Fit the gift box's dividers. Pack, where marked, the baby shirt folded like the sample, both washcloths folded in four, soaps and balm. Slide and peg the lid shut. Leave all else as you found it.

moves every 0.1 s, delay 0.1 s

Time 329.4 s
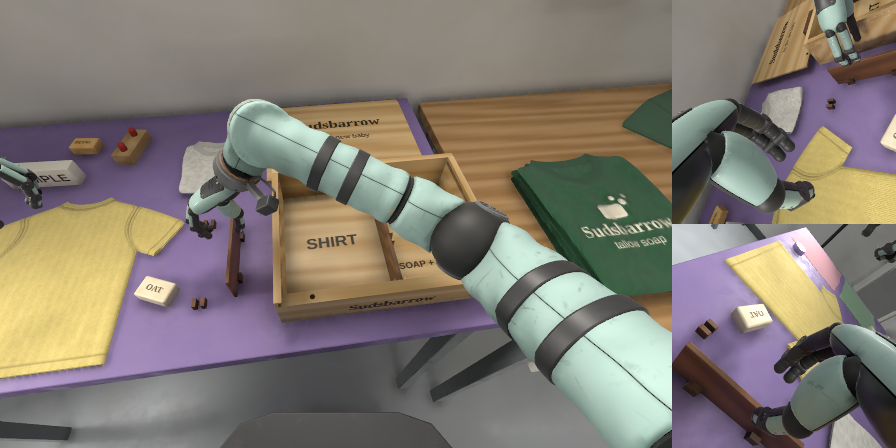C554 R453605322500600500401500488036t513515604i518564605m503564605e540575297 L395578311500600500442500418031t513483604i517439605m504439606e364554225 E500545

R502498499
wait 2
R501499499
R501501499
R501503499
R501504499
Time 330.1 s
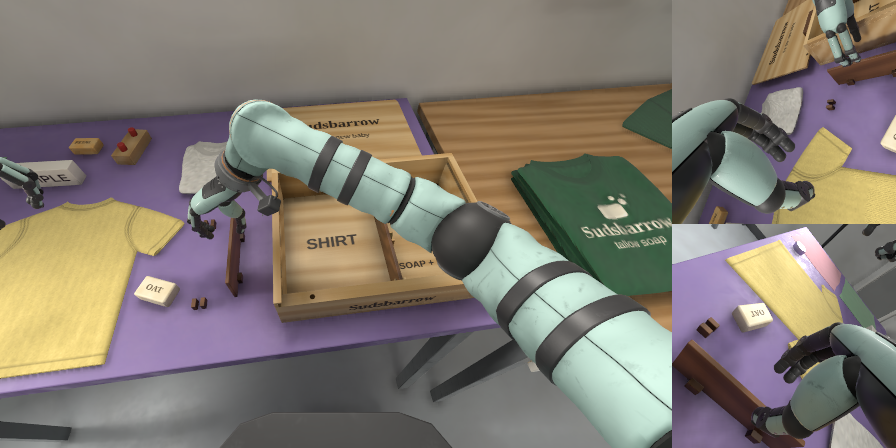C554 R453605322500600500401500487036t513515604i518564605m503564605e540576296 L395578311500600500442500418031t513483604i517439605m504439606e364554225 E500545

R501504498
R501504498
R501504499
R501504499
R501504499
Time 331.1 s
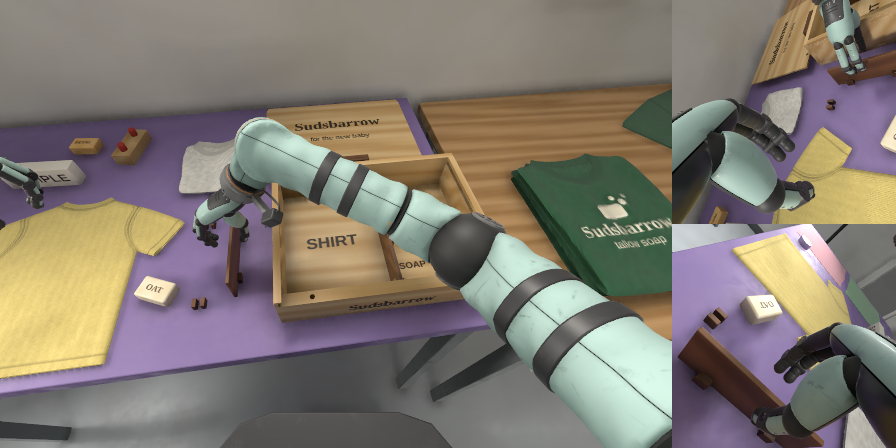C554 R453612322500600500401500488036t513515604i518564605m503564605e540579295 L395578311500600500442500418031t513483604i517439605m504439606e364554225 E500545

R501504499
R501504499
R501504499
R501504499
R501504499
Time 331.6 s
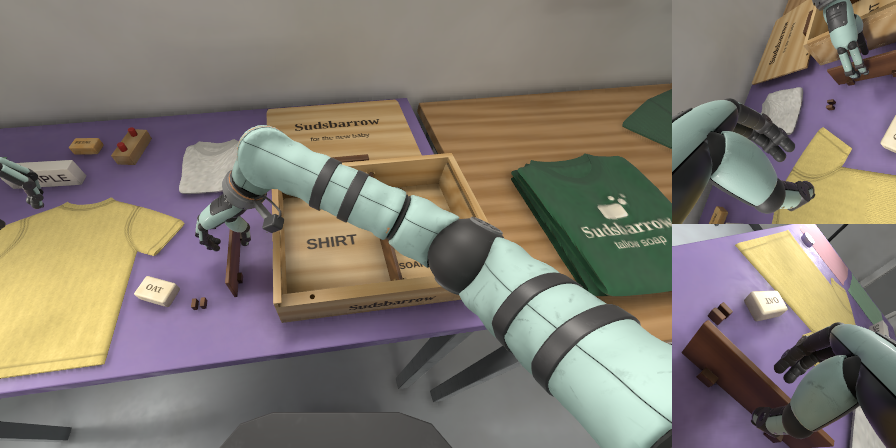C554 R453615322500600500401500488036t513515604i518564605m503564605e540580294 L395578311500600500442500418031t513483604i517439605m504439606e364553225 E500545

R501504498
R501504498
R501503499500499500500
hold
hold
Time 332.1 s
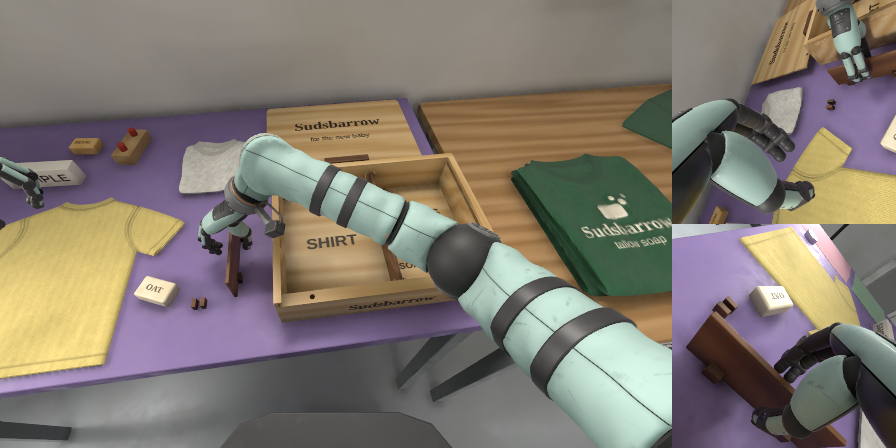C554 R453618322500600500401500487036t513515604i518564605m503564605e539581293 L395578311500600500442500418031t513483604i517439605m504439606e364553225 E500545

Rt500501500m500499500
Rt500505500i500496500m500495500
hold
Ri500496500m500495500
Rt500503500i500496500m500495500
Rt500503500i500496500m500495500
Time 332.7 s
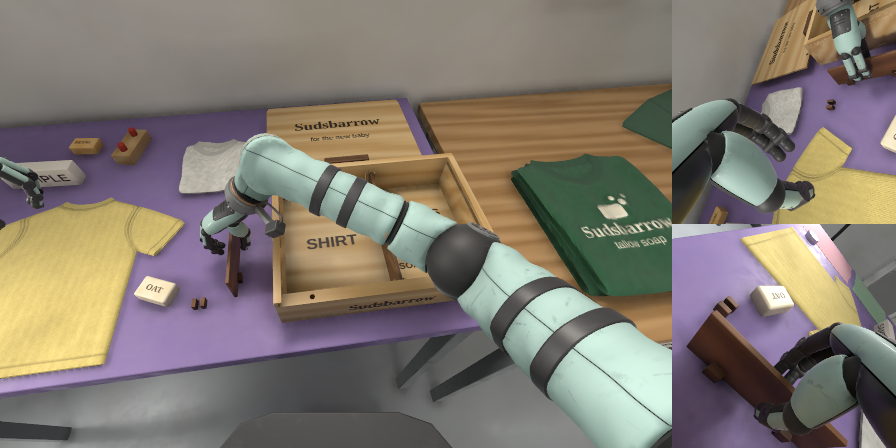C554 R453618322501600500401500487026t513520604i518560605m504558605e539581293 L395578311500600500442500418031t513483604i517439605m504439606e364553225 E500545

Rt500503500i500496500m500495500
Rt500503500i500496500m500495500
Rt500503500i500496500m500495500
Rt499504500i500496500m500495500
Ri500496500m500495500
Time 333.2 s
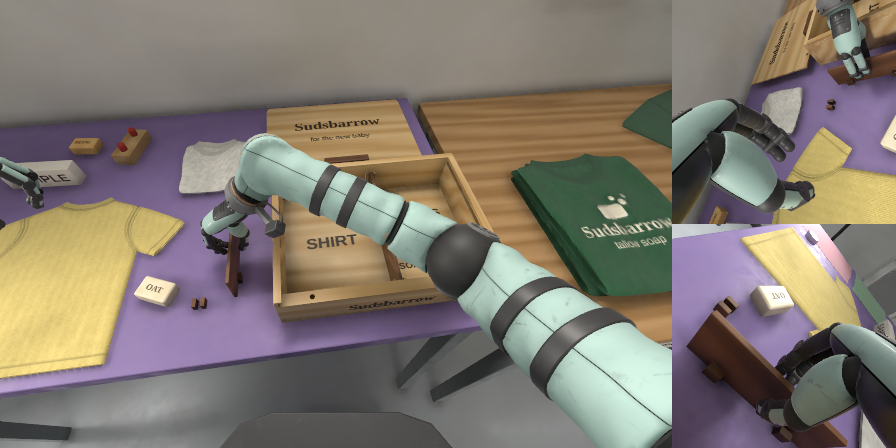C554 R453618322501600500401500487015t513524604i518553605m504551605e539581293 L395578311500600500442500418031t513483604i517439605m504439606e364553225 E500545

Rt500504500i500496500m500495500
Rt500504500i500496500m500495500
Rt500504500i500495500m500495500
Rt500504500i500495500m500495500
Rt500499500i500495500m500499500
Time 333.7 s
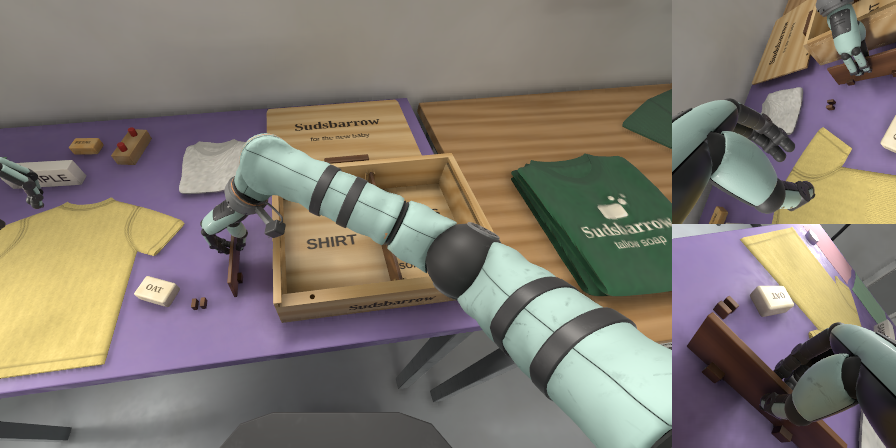C554 R453618322501600500401500487005t513528604i518548605m503545606e539581293 L395578311500600500442500418031t513483604i517439605m504439606e364553225 E500545

Rt500499500i500495500m500500499
Rt500505498i500498499m500497498
Rt501514496i499494497m500494498
Rt502520493i499490495m500492497
Rt502519493i499490495m501492496
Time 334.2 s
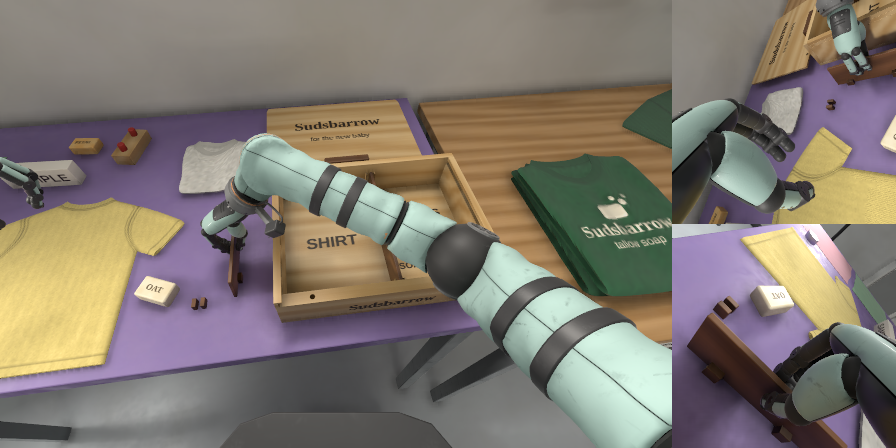C554 R453618322501600500401500487001t513530604i517544605m503544606e539581293 L395578311500600500442500418031t513483604i517439605m504439606e364553225 E500545

Ri499489495m501491495
hold
Ri500490495
hold
hold
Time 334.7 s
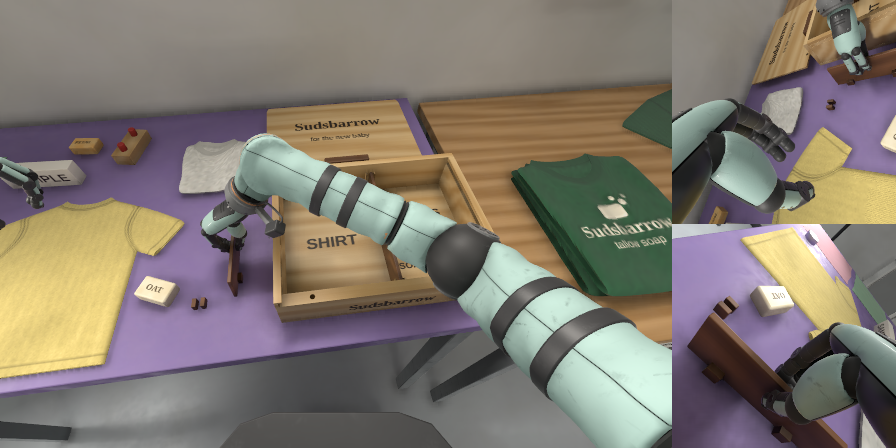C554 R453618322500600500401500487001t512530604i518544604m503544606e539581293 L395578311500600500442500418031t513483604i517439605m504439606e364553225 E500545

R501493499
R501486498
R501479498
R501473499
R503468499500501500500
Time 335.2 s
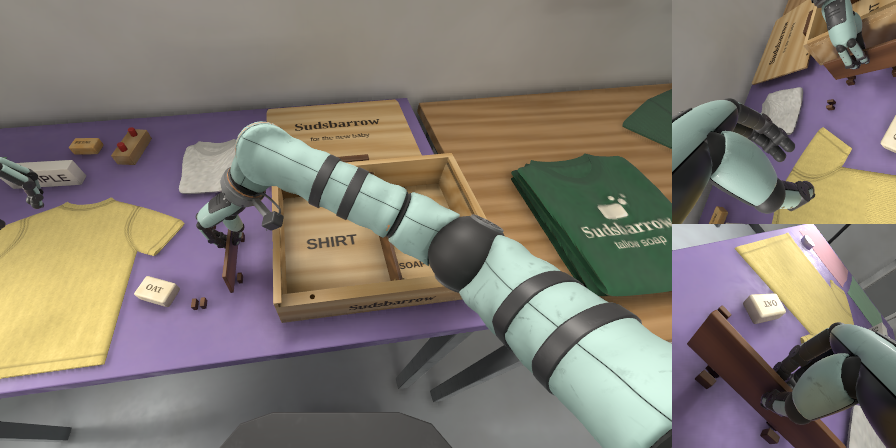C554 R453610322501600500401501487001t513530604i519544604m503543605e540578295 L395578311500600500442500418031t513483604i517439605m504439606e364553225 E500545

R505466499500502500500e503488506
R510467500500503501500
R515468500500505501500
R519471500500507500500
R523475501500509500500
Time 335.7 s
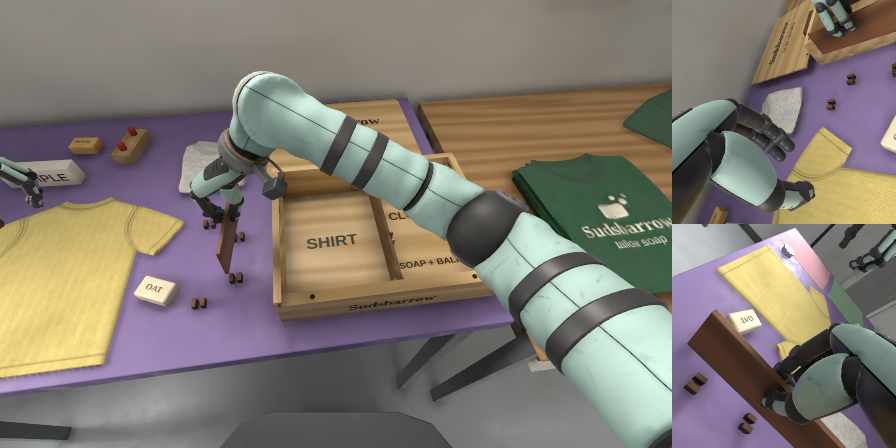C554 R459593322500600500400500495001t513530604i519544604m503543605e546571299 L395578311500600500442500418031t513483604i517439605m504439606e364553225 E500545

R528485501500513500500
R531494501500516500500
R533498501500517500500
R534500501500518500500
R534500501499518500500
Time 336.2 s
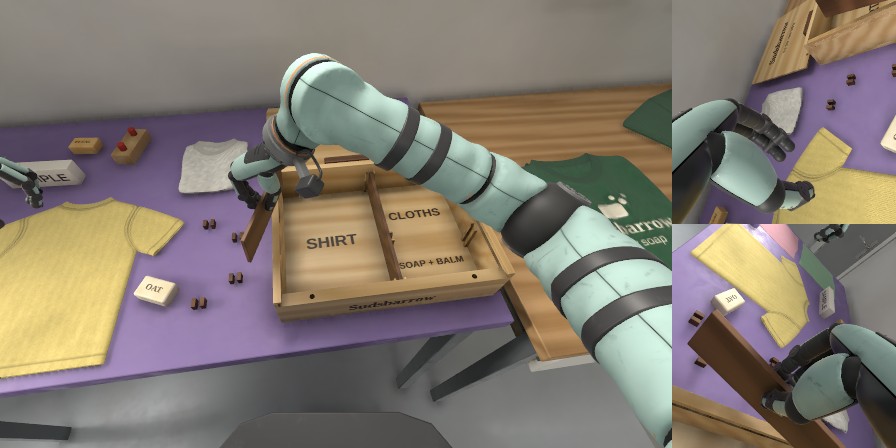C554 R473589323499600501402499521001t513530604i519544604m503543605e560571301 L395578311500600500442500418031t513483604i517439605m504439606e364553225 E500545

R533500500499517500500e528503495
R533499500500517499500i498491496m501491495e527503494
R533499501500518499500
R533500501500518500500
R533500501500518500500
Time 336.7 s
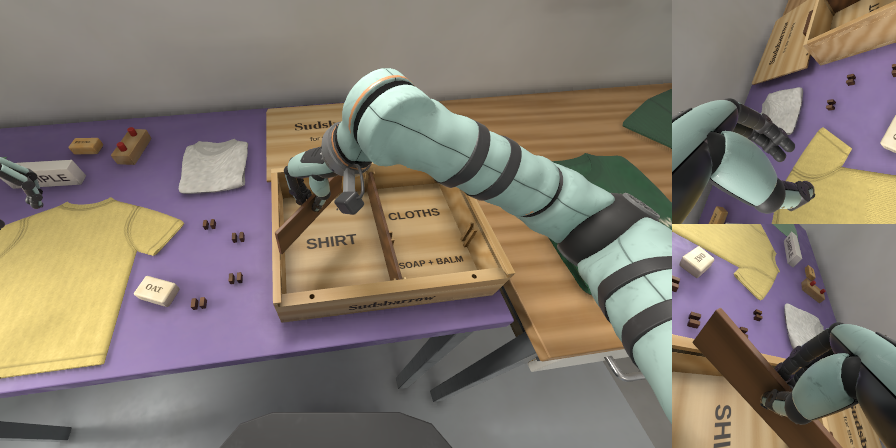C554 R493590324499600501417499556000t513530604i517544605m502543605e581572297 L395578311500600500442500418031t513483604i517439605m504439606e364554225 E500545

R534499501499518500500
R533499501499518500500
R533500501500517500500
R533500501500518499500
R533499501500518499500e521496489
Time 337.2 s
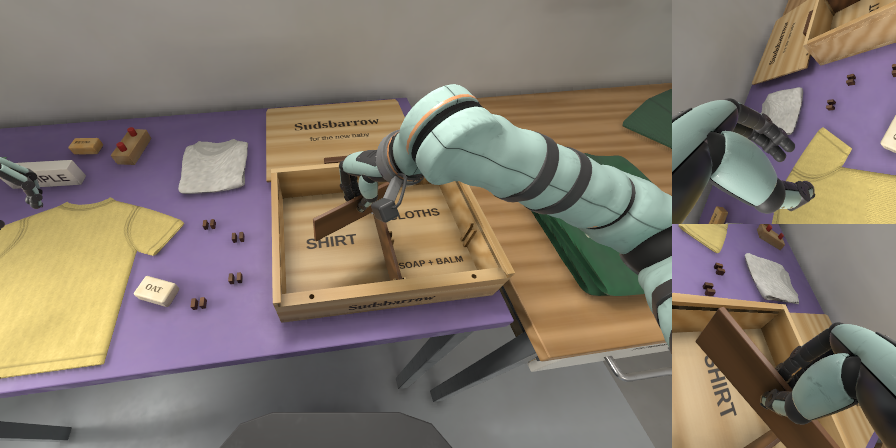C554 R510590325499600501438499579000t513530604i517544605m502543605e593570292 L395578311500600500442500418031t513483604i517439605m504439606e364554225 E500545

R533499500500517500500t500518493
R534500500500518500500
R534500501500518500500
R533500501500517500500
R532501501499516499500
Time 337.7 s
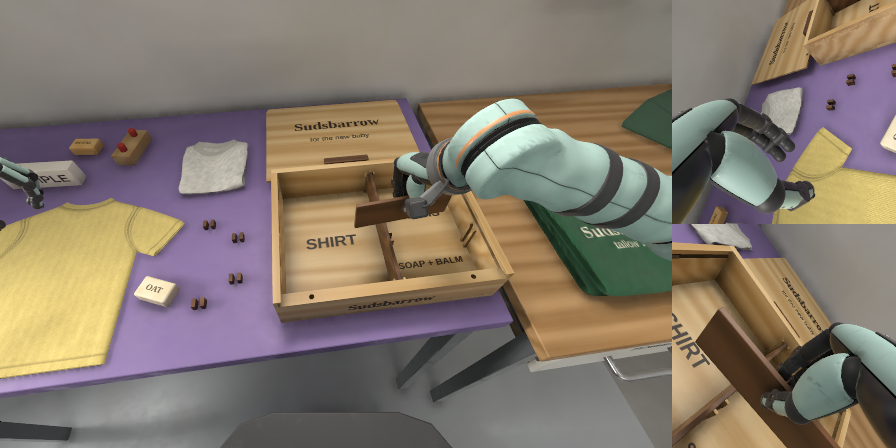C554 R529591326499600501472499596000t513530604i517544605m502543605e607566284 L395578311500600500442500418031t513483604i517439605m504439606e364554225 E500545

R530504500499513499500
R526507499500509500500
R520506499500505500500
R514505499500503500500
R508503499
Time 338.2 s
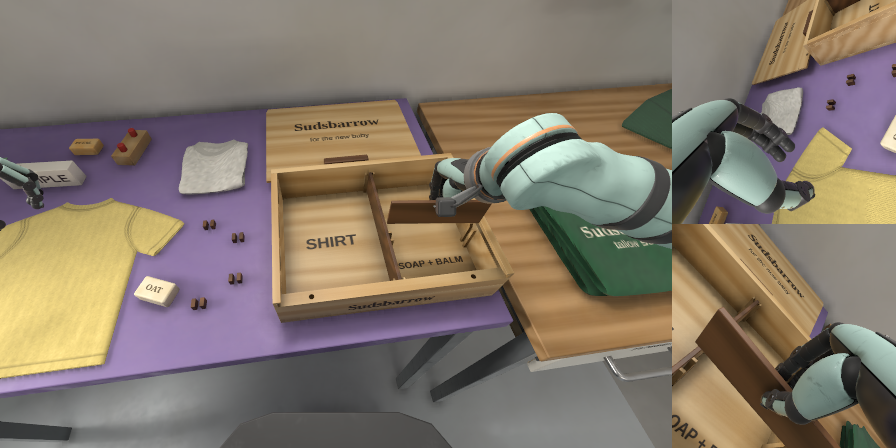C554 R542595326499600500487500599000t513530604i517544605m502543605e614565277 L395578311500600500442500418031t513483604i517439605m504439606e363554225 E500545

hold
R501498499500500499500
R500498499t499518493m502491495
hold
hold
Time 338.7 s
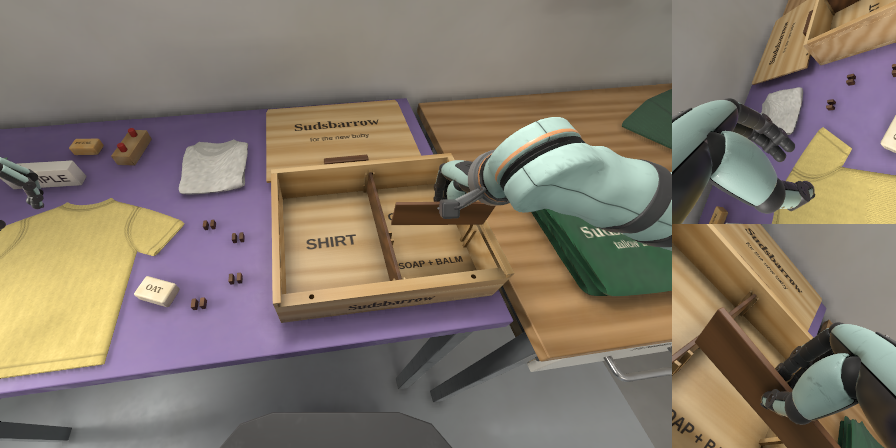C554 R543595326500600500487500599001t513530604i517544605m503543605e615564276 L395578311500600500442500418031t513483604i517439605m504439606e364554225 E500545

hold
hold
hold
R500499500
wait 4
R501499499500498501500
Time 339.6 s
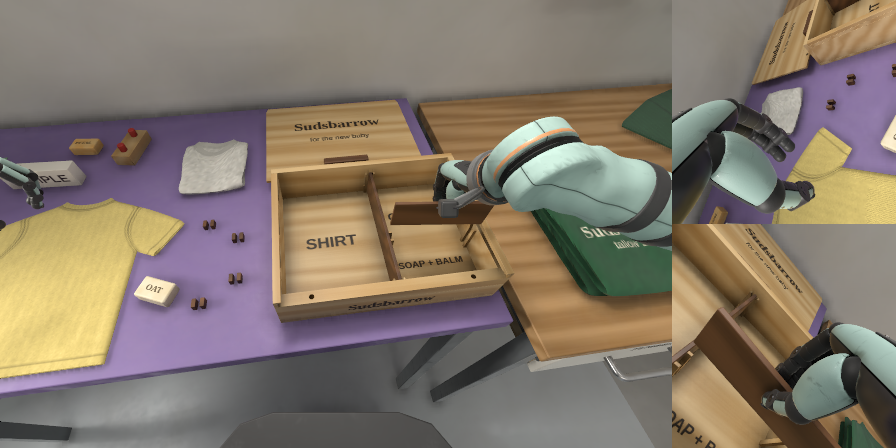C554 R542595326500600500487500599001t513530604i517544605m503543605e614565277 L395578311500600500442500418031t513483604i517439605m504439606e364554225 E500545

R501499500500497501500
R501499500499497500500
R501499500499496500500
R501499500499495500500
R501499500499495500500
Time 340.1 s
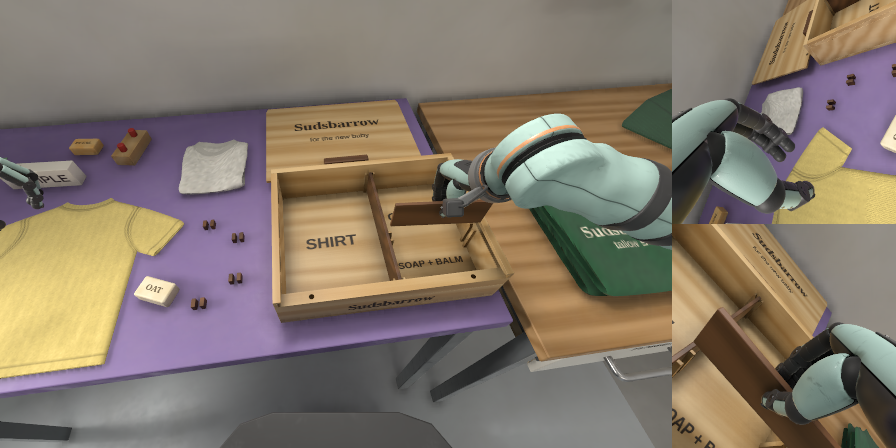C554 R542595327500600499481501598001t513530604i517544605m503543605e615565276 L395578311500600500442500418031t513483604i517439605m504439606e364554225 E500545

R501500500499496500500
R501502500499497500500
R501505500e499509499
R501506499t499518493i500491497
R501506499
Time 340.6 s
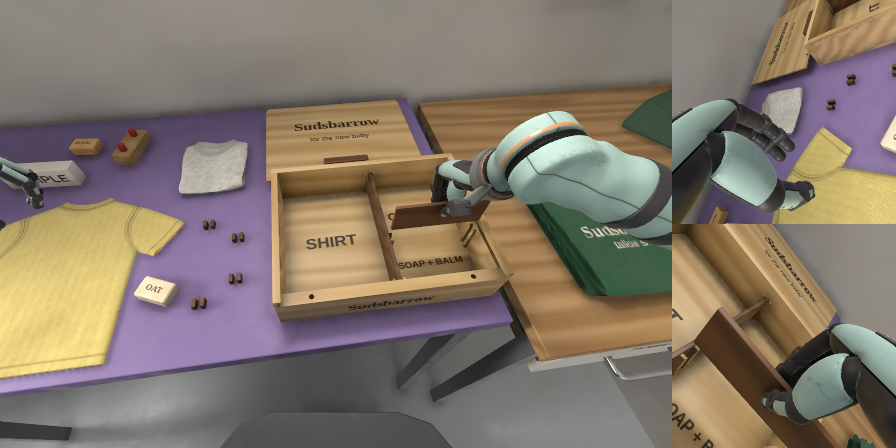C554 R543597327500600497476503597001t513530604i517544605m503543605e615567275 L395578311500600500442500418031t513483604i517439605m504439606e364554225 E500545

R501505499
R501505499
R501503499
R501502499
hold
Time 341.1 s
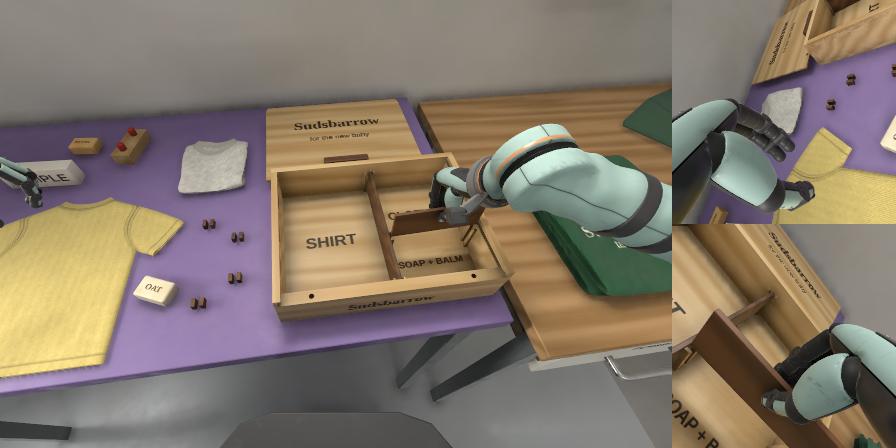C554 R543600327500600497476503597001t513530604i518544605m504543605e615569274 L395577311500600500442500418031t513483604i517439605m504439606e364554225 E500545

R500499499
hold
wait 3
R502499499500501501500
R502500499501501501500
R502500499501501501500
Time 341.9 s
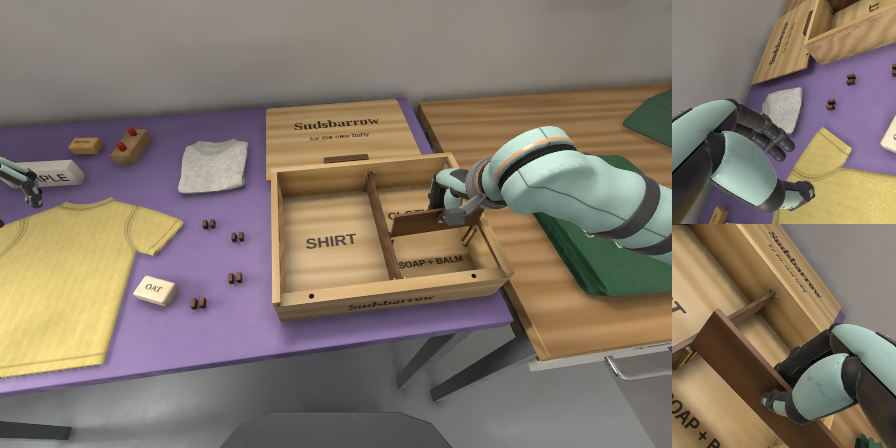C554 R543601327499600497477503597001t513530604i518544605m504543605e615570273 L395577311500600500442500418031t513483604i517439605m504439606e364554225 E500545

R502501499501501501500
R501503499
R501504499
R501504499
R501504499
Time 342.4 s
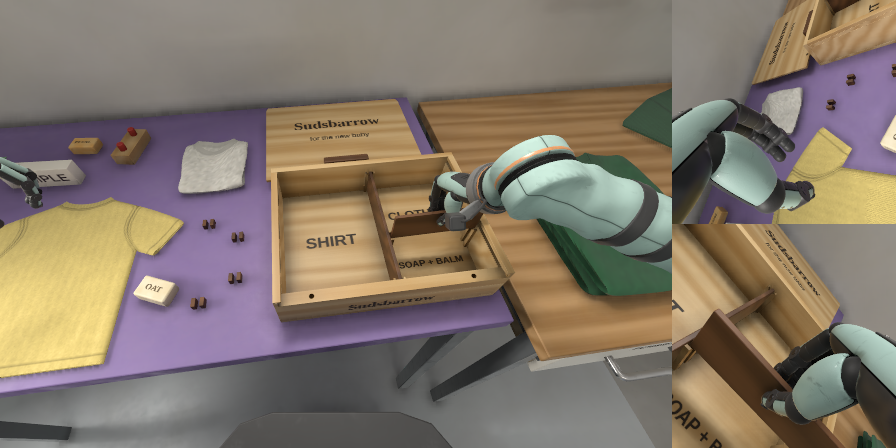C554 R543603327498600498477501597001t513530604i518544605m504543605e616571272 L395577311500600500442500418031t513483604i517439605m504439606e364554225 E500545

R501503499
R501502499
R501501499
hold
hold
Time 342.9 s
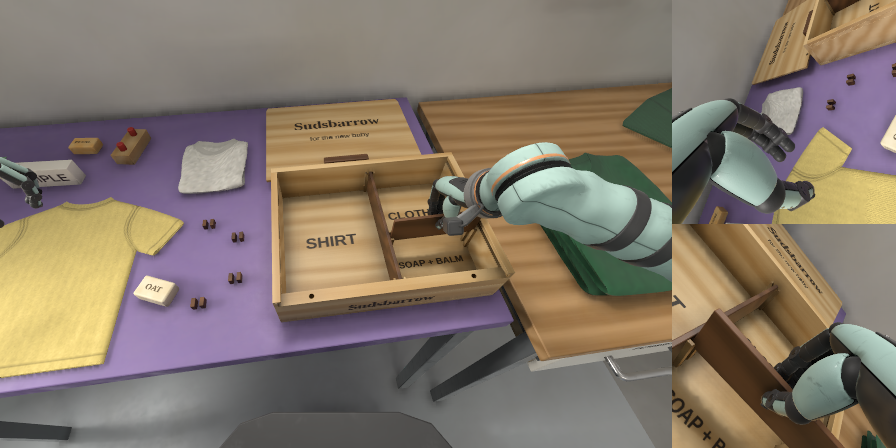C554 R543605327498600498477501597001t513530604i518544605m504543605e616572272 L395578311500600500442500418031t513483604i517439605m504439606e364554225 E500545

hold
R500499499
R501500499
R501502499
R501503499
R501504499
R501504499
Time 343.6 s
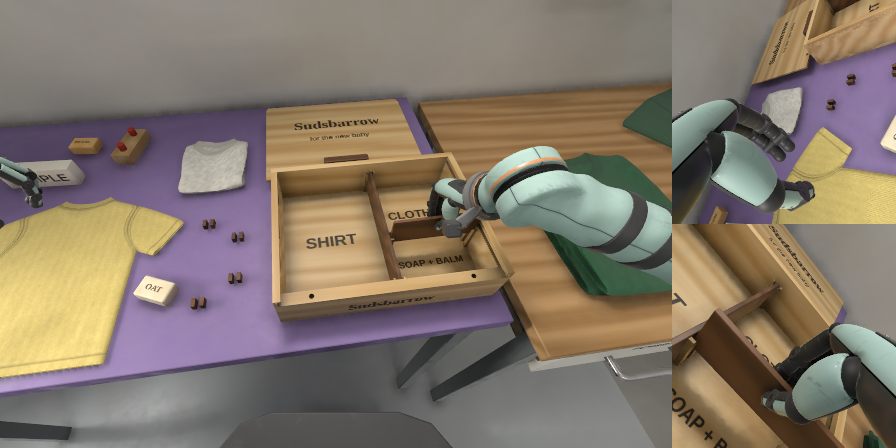C554 R543606327498600498477501597001t513530604i518544605m504543605e615573271 L395577311500600500442500418031t513483604i517439605m504439606e364554225 E500545

R501504499
R501505499
R500505499
R500504499
R501504499
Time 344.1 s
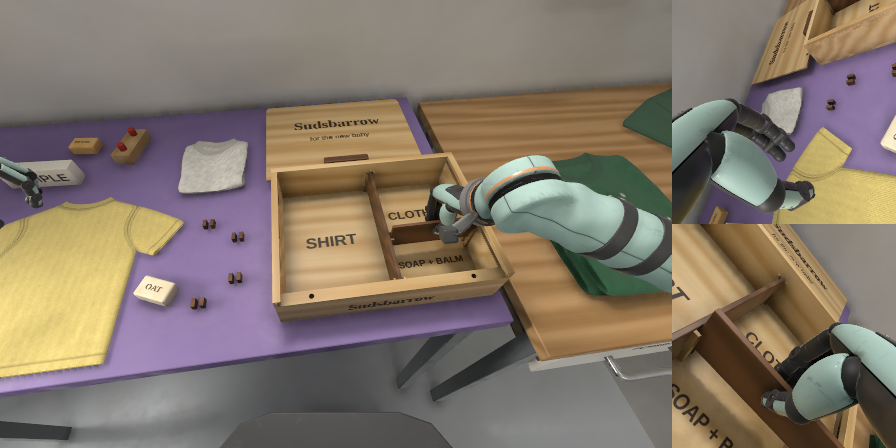C554 R543610327498600498477501597001t513530604i518544605m504543605e615575271 L395577311500600500442500418031t513483604i517439605m504439606e364554225 E500545

R501504499
R501504498
R501504499
R500504499
R500504499
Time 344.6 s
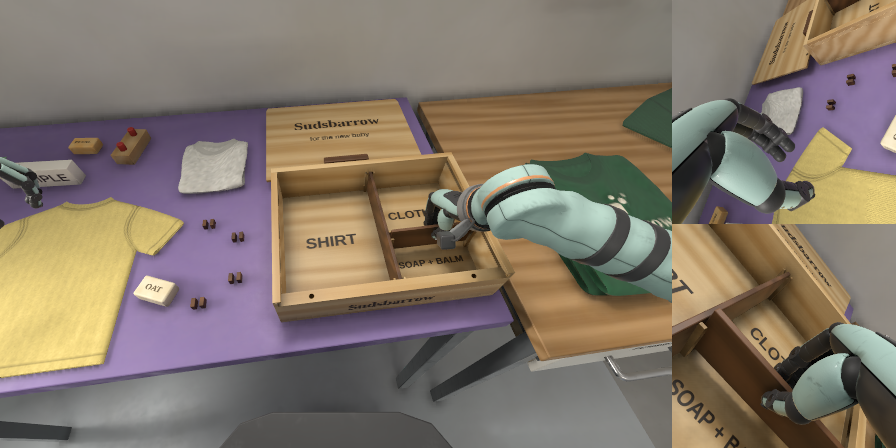C554 R543612327498600498477501597001t513530604i518544605m504543605e615577270 L395577311500600500442500418031t513483604i517439605m504439606e364554225 E500545

R501504499
R501504499
R500504499
R500504499
R501503499
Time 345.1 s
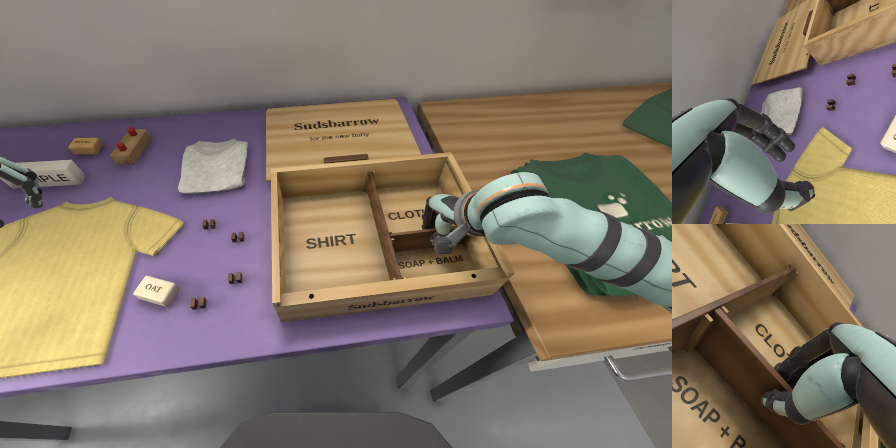C554 R543616327498600498477501597001t513530604i518544605m504543605e614579269 L395577311500600500442500418031t513483604i517439605m504439606e364553225 E500545

hold
R501499500
hold
hold
hold
